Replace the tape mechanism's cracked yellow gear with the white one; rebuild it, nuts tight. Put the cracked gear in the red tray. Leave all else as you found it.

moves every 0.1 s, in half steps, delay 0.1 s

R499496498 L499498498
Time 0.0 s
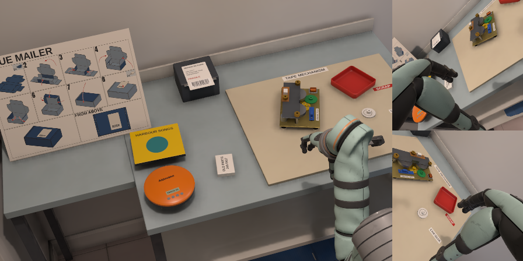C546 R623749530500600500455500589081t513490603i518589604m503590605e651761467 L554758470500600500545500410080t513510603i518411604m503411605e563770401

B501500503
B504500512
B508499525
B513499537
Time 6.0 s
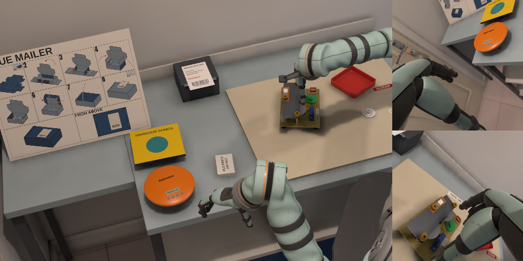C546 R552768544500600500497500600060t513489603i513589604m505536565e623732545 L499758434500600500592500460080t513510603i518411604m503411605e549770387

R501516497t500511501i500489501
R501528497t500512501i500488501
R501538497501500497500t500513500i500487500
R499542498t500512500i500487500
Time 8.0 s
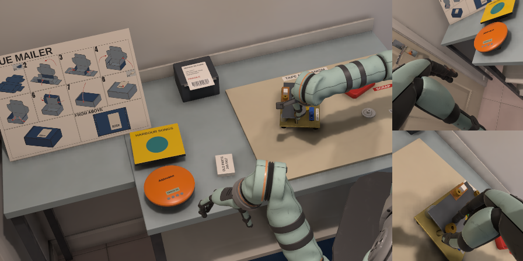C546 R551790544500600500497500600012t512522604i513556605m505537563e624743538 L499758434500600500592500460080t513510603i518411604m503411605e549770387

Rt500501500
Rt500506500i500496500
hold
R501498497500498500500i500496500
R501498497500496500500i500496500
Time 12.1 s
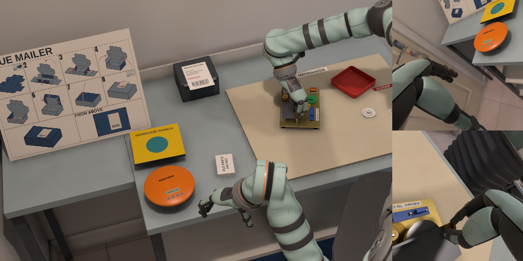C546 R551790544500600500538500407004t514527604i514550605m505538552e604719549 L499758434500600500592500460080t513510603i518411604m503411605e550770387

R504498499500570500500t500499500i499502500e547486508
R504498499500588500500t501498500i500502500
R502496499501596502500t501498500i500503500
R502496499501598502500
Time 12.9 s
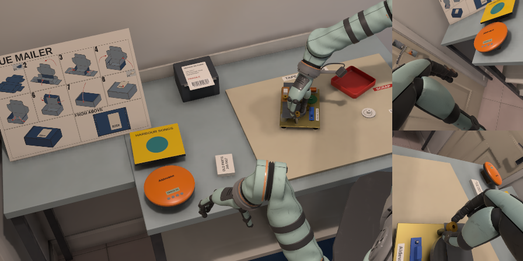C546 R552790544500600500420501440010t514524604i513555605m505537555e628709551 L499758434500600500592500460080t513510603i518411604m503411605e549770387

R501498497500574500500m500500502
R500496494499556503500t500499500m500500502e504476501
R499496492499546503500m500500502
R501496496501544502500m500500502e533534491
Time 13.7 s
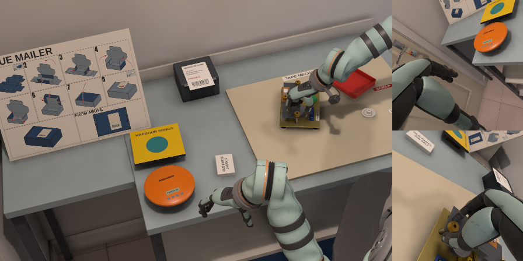C546 R552791543501600499406501535011t513523604i513556605m505536561e637710549 L499758434500600500592500460080t513510603i518411604m503411605e549770388

R497496499503600501500
R497496499500600500500
R499496498502592499500
R501498496502578499500
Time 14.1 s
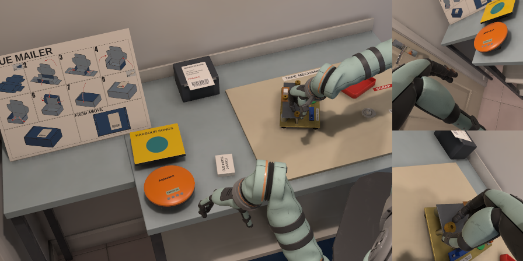C546 R551790544499600499456500590011t513523604i513556605m505537562e635730543 L499758434500600500592500460080t513510603i518411604m503411605e549770387

R499498496501560497500
R499498496501542497500
R499498496500524500500e477522487
R501498496500510500500
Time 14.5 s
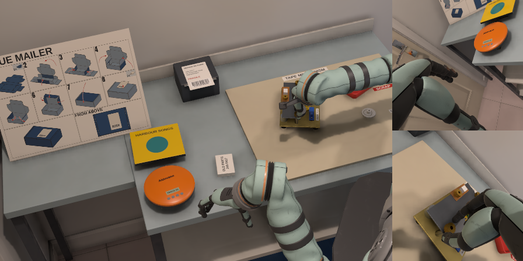C546 R551790544499600500495500600011t513523604i513556605m505537562e627745536 L499758434500600500592500460080t513510603i518411604m503411605e549770388

hold
hold
hold
Re502522480
Re505546458
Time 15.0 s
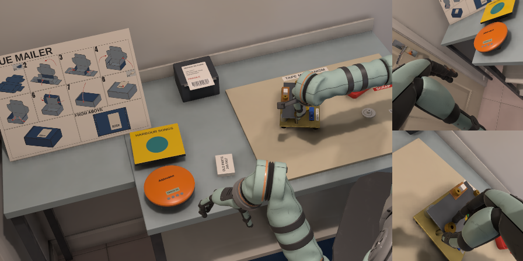C546 R551790544499600500497500600011t513523604i513556605m505537562e626746536 L499758434500600500592500460080t513510603i518411604m503411605e549770387

Re504554448
Re499552446
Re497536459
hold
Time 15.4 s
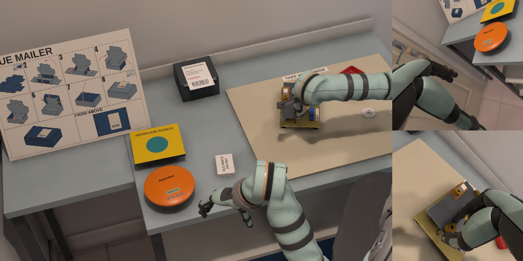C546 R551790544499600500497500600011t513523604i513556605m505537562e626756526 L499758434500600500592500460080t513510603i518411604m503411605e549770387

hold
Rt500501500i500499500
Rt500505500i500496500
R499496498500498500500
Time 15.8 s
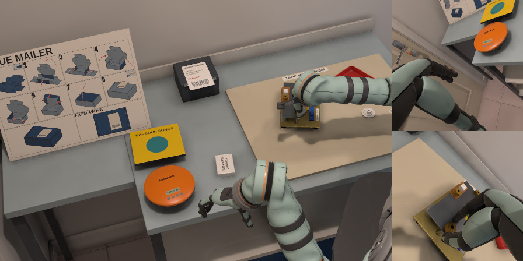C546 R551790544499600500497500600011t513523604i513556605m505537562e626758523 L499758434500600500592500460080t513510603i518411604m503411605e549770387

R499496498500496500500i500496500
R501496497500494500500t499499500i500496500
R501496497500490500500t500499500i501496500
R501496497500474500500t500503499i500498499
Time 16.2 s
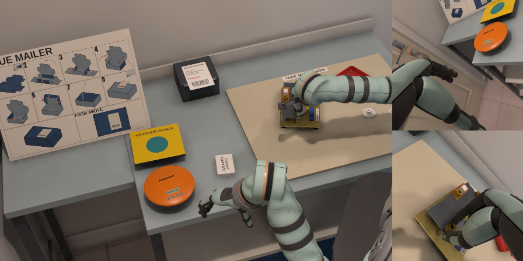C546 R551790544500600500493500600007t513525605i513552606m505537562e627757524 L499758434500600500592500460080t513510603i518411604m503411605e549770387

R501496496500454500500t501507498i501495498m500500499
R503496495500430500500t501509498i501493498m500500497
R503496497500412500500t500508498i501492498
R503496497500404500500t499508498i501491497m500500497
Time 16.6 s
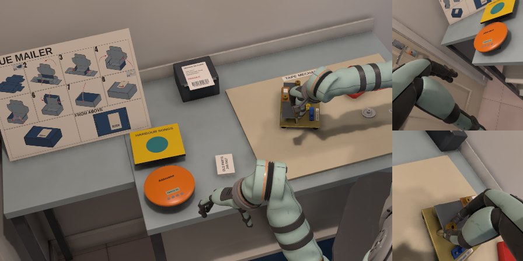C546 R551790544500600500454500589004t514528604i513551605m505537560e635747533 L499758434500600500592500460080t513510603i518411604m503411605e549770387

R503496497500402500500t499508497i502490496m500500497e537388549
R503496495498400501500
R503496495498402501500t499507498m500500497
R501496497498418501500
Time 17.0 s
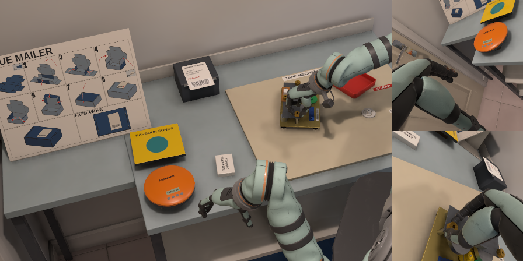C546 R551791544501600501406500533003t513529603i513552605m506537557e642723543 L499758434500600500592500460080t513510603i518411604m503411605e549770387

R501494497498432501500
R504494499498438501500t501508498m500500498
R503496503500440500500
R501496502502438499500
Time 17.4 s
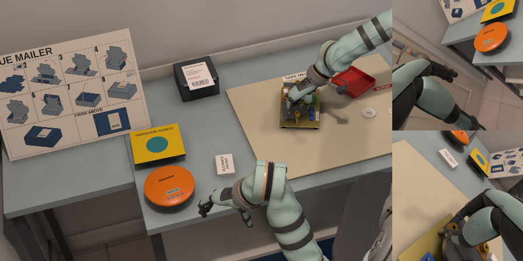C546 R552790544500600500402500482003t513529604i514552605m506537555e636707549 L499758434500600500592500460080t513510603i518411604m503411605e549770387

R501496497500432500500t500507498i501490497m500501498
R501496497498422501500
R501496497498410501500
R499496498500402500500i501488497
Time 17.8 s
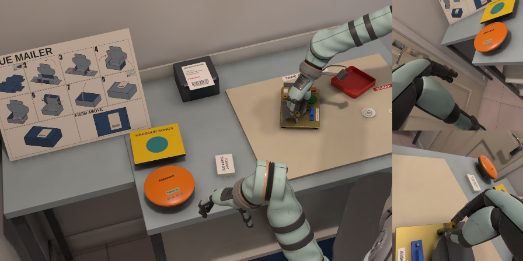C546 R552790544500600500425500433003t514529604i513552605m506538553e632712549 L499758434500600500592500460080t513510603i518411604m503411605e549770387

R499496498502402499500
R499496496502402499500
R501496496502404499500
R501496496501414497500
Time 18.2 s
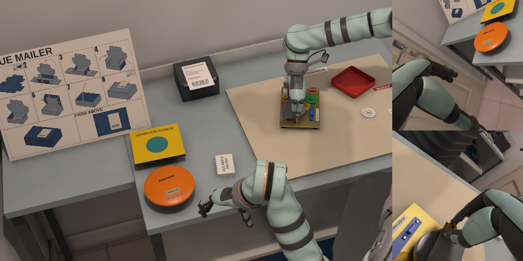C546 R551790544499600500490500400004t514528604i513551605m506538552e618721549 L499758434500600500592500460080t513510603i518411604m503411605e549770387

R501496496501428497500
R501496496502446499500
R501496496502464499500
R501496497502482499500t498509497i501491497
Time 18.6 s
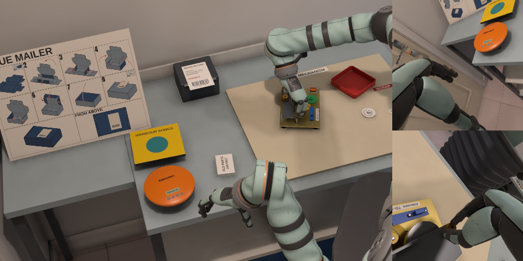C546 R551790544499600499539500408004t514527604i513550605m506538552e607723548 L499758434500600500592500460080t513510603i518411604m503411605e550770387

hold
hold
R501498496502502499500t499506498i501494498
R501498496502510499500t500501500i500499500
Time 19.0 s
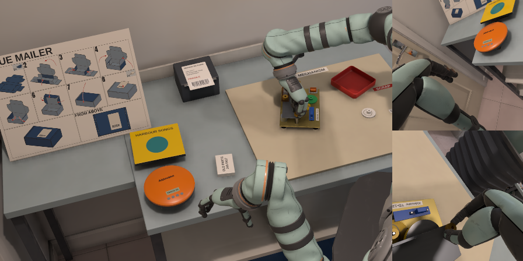C546 R551790544499600500543500410004t513527604i513550605m506538552e605723548 L499758434500600500592500460080t513510603i518411604m503411605e550770387

R499496498500528500500t501499500i500501500
R499496498500546500500t501499500i500502500
R502498499500570500500t500498500i500502500e546488506
R504498499500588500500t500498500i500502500
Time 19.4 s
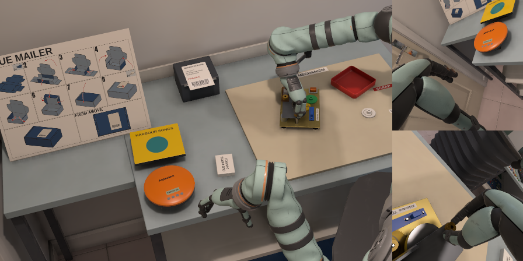C546 R551790544500600500517500401007t514525605i513552605m506538552e608723549 L499758434500600500592500460080t513510603i518411604m503411605e549770387

R504496501501596502500t500497500i500503500
R504496499501598502500t500498500
R501496497499598503500i500502500m500499504
R501496497499598503500t499499500m500499505
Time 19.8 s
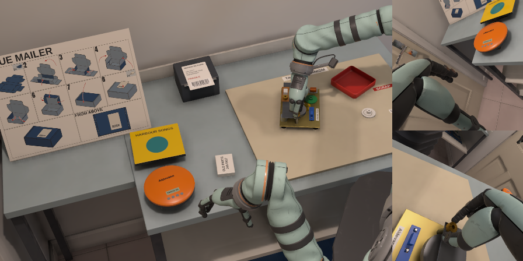C546 R551790544500600501447501415011t514523605i513555605m506538552e624719549 L499758434500600500592500460080t513510603i518411604m503411605e549770387

R501498497500598500500m500500505e545446502
R501498497502594499500m500500504
R501496497501580502500m500501503
R502496493499566503500m500500502e520492496
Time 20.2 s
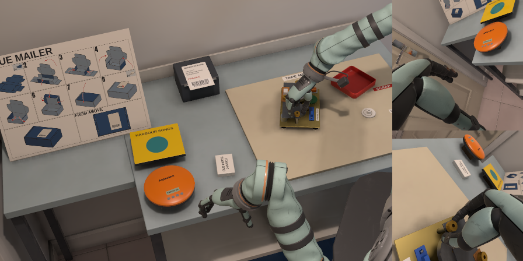C546 R552791545501600501404502471012t513522605i513556605m506537558e633708550 L499758434500600500592500460080t513510603i518411604m503411605e549770387

R499496492499562503500m500500502e539540485
R501498496501572502500e546576474
R502498499501588502500
R501496502503598501500m500500501
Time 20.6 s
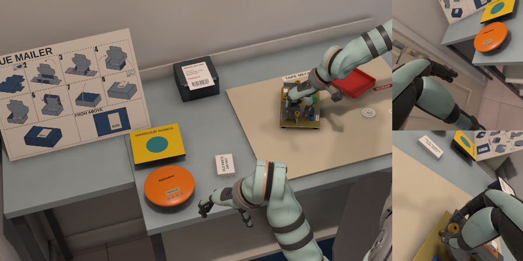C546 R552791543501600499402501522012t513522605i513556605m506537560e640714547 L499758434500600500592500460080t513510603i518411604m503411605e549770387

R498496501503602501500
R497496499503600501500m500500501
R499496498502598499500
R499496498501588497500
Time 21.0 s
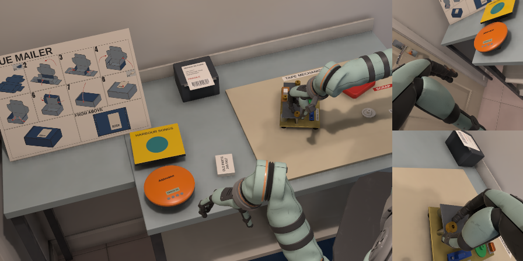C546 R551790544499600499444500583012t513522605i513556605m506537561e640736538 L499758434500600500592500460080t513510603i518411604m503411605e549770387

R499498498501574497500m500499501
R499498498501554497500
R501498496501536497500
R501498496502520499500
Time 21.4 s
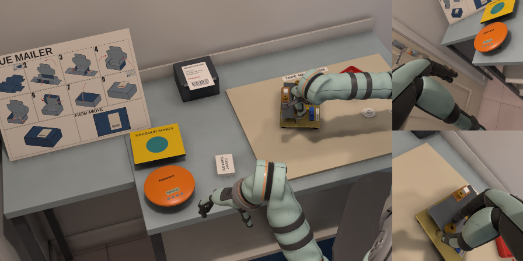C546 R551790544499600500491500600011t513522605i513556605m506536562e629754527 L499758434500600500592500460080t513510603i518411604m503411605e549770387

hold
hold
Rt500501500i500499500
Rt500505500i500495500
hold
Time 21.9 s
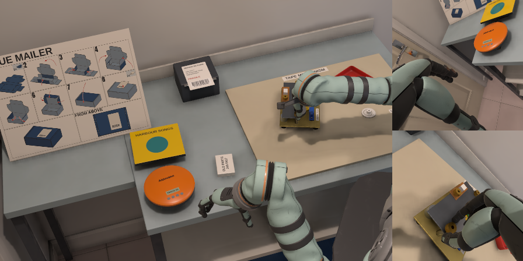C546 R551790544499600500497500600011t513522605i513556605m506536562e626758524 L499758434500600500592500460080t513510603i518411604m503411605e549770387

R501496497500496500500t500505500i500494500
R501496497500494500500t500505500
R501496497500490500500t500504499i500495499
R501496497500474500500t500507498i501492497m500500498e522466533
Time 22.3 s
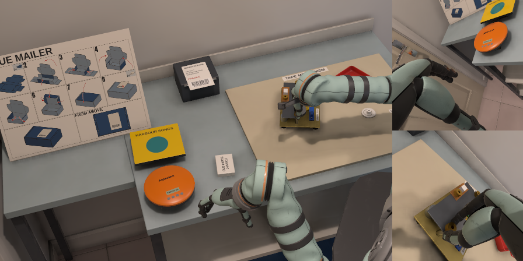C546 R551790544499600500495500600005t513526605i513552606m506536562e627757525 L499758434500600500592500460080t513510603i518411604m503411605e549770387

R501496496500454500500t501511496i502488495m500500497
R501496496500430500500i502489496
R503496497500412500500t500511496i502488496m500500497
R503496497500404500500t500511497m500500497
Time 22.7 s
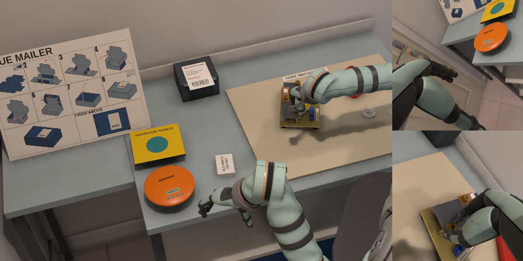C546 R551790544500600501461499592003t514528604i513551605m506536560e635746534 L499758434500600500592500460080t513510603i518411604m503411605e549770387

R503496495500402500500t499510497
R503496495498400501500m500500497
R503496495497404499500
R501496497498418501500
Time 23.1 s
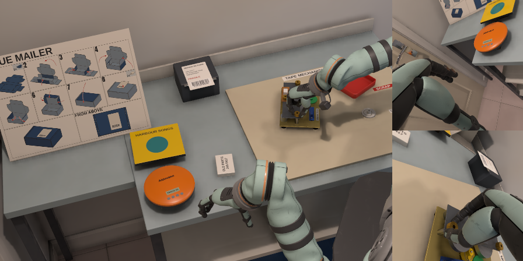C546 R551791544500600501409500542002t513529604i513552606m506536557e642723544 L499758434500600500592500460080t513510603i518411604m503411605e549770387

R502496499498432501500m500500498
R503494501500438500500e454436522
R503494501500440500500
R501496502500438500500t501509497i502487496m500501498
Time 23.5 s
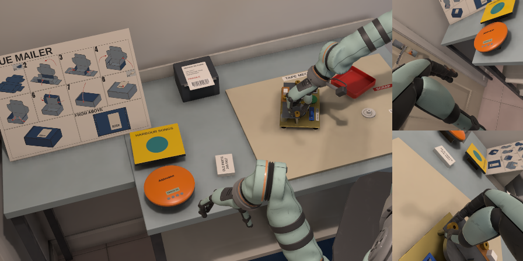C546 R551790544500600500401500487002t512529604i513551606m506537554e635706550 L499758434500600500592500460080t513510603i518411604m503411605e549770387

R500496500500436500500
R501496497500426500500
R501496497500410500500
R499496498500402500500
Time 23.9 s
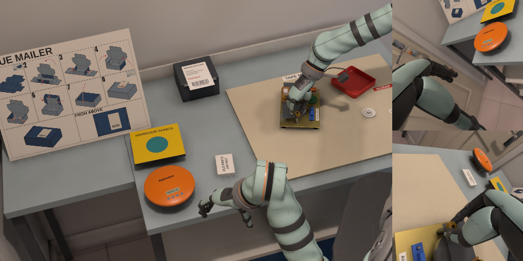C546 R551790544500600501419501442003t514529604i513552606m506538553e631711550 L499758434500600500592500460080t513510603i518411604m503411605e549770387

R499496498499402498500
R499496496499400498500
R499494496501400497500t498508497
R501494496502410499500i502486495
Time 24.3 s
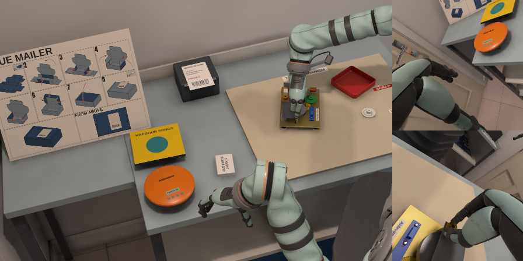C546 R551790544499600500479500402003t514529604i513551606m506538553e618720550 L499758434500600500592500460080t513510603i518411604m503411605e549770387

R501496496502426499500
R501496496502444499500
R501494496501462497500
R501496496501478497500
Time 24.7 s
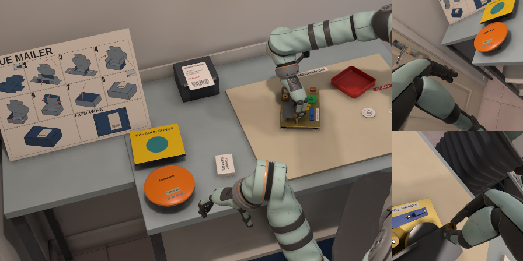C546 R551790544499600500534500406004t514528604i513550606m506538553e607722549 L499758434500600500592500460080t513510603i518411604m503411605e549770387

hold
hold
R499494496502502499500t499507498i501492497
R499496498500508500500t500502500i500498500
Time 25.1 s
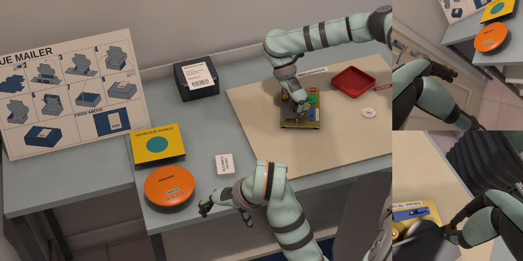C546 R551790544500600500543500410004t513527604i513550605m506538553e605723548 L499758434500600500592500460080t513510603i518411604m503411605e549770387

R499496498500526500500t500499500i500501500
R501496497500546500500t500498500i500501500
R502496499501570502500t500498500i500502500
R502496499501590502500t500498500i500502500
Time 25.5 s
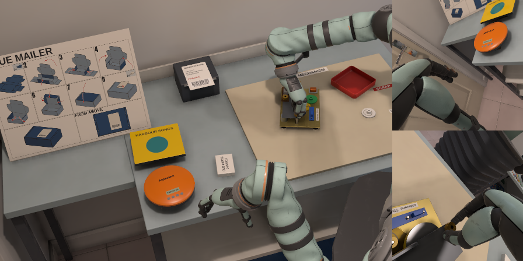C546 R551790544500600500524500403006t514526605i513552606m506538553e608722549 L499758434500600500592500460080t513510603i518411604m503411605e549770387

R504498499500596500500t500497500i500503500e573478505
R504498499500598500500t500498500
R502496499501598502500i500503500m500499504
R501496497499598503500m500500505
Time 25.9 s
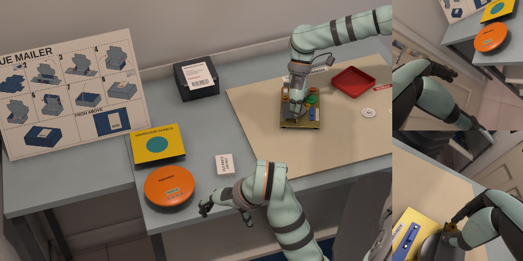C546 R551790544501600501455501410011t513523604i513555606m506538553e623718550 L499758434500600500592500460080t513510603i518411604m503411605e549770387

R503498497499596503500m499500505
R503498497501594502500m499500505
R501496496501582502500m500500502
R499496492499566503500t499500500m500500502e510484499
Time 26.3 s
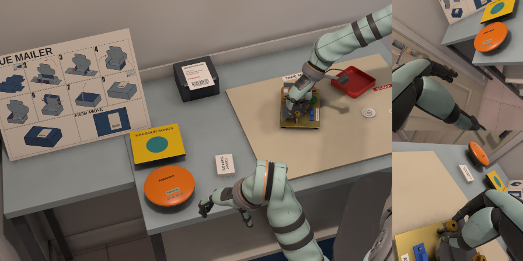C546 R552791545501600501407501463011t513523604i513557606m505537558e633708550 L499758434500600500592500460080t513510603i518411604m503411605e549770387

R499496492498558501500m500500502e532534487
R503498495500568500500e545570477
R502498499501586502500m500500502
R501494502503598501500
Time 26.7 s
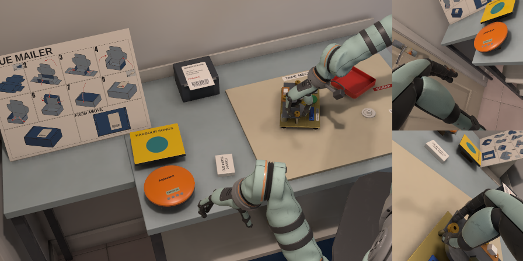C546 R552791543501600499401501512011t513523604i513557606m505537561e639712547 L499758434500600500592500460080t513510603i518411604m503411605e549770387

R500494500503600501500m500500501
R497496499503600501500
R497498499502600499500
R499498498501590497500
